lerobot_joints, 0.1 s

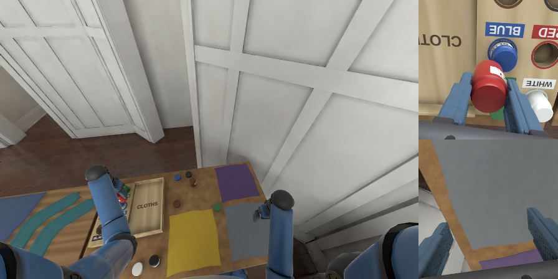R joints 16 -14 128 0 -113 -16, 336 -287 115, 0 0 -100, 0 100 0, 94. L joints 34 17 94 1 -111 -32, 471 467 126, 0 0 -100, -3 100 0, 41. Torso joints 725. Base. Camera 132 -3 875, 71 -3 -71, -4 -100 0
{"right_j1.pos": 16.4, "right_j2.pos": -14.3, "right_j3.pos": 127.9, "right_j4.pos": 0.2, "right_j5.pos": -112.9, "right_j6.pos": -16.3, "right_grip.pos": 100, "left_j1.pos": 33.7, "left_j2.pos": 17.4, "left_j3.pos": 93.8, "left_j4.pos": 0.7, "left_j5.pos": -110.5, "left_j6.pos": -32.0, "left_grip.pos": 43, "t1.pos": 724.9, "forward.pos": 0.0, "left.pos": 0.0, "turn_left.pos": 0.0}

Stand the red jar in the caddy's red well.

{"right_j1.pos": 16.4, "right_j2.pos": -14.3, "right_j3.pos": 127.9, "right_j4.pos": 0.2, "right_j5.pos": -112.8, "right_j6.pos": -16.3, "right_grip.pos": 100, "left_j1.pos": 39.4, "left_j2.pos": 19.7, "left_j3.pos": 90.4, "left_j4.pos": 0.7, "left_j5.pos": -109.6, "left_j6.pos": -33.7, "left_grip.pos": 37, "t1.pos": 724.9, "forward.pos": 0.0, "left.pos": -0.1, "turn_left.pos": 0.0}
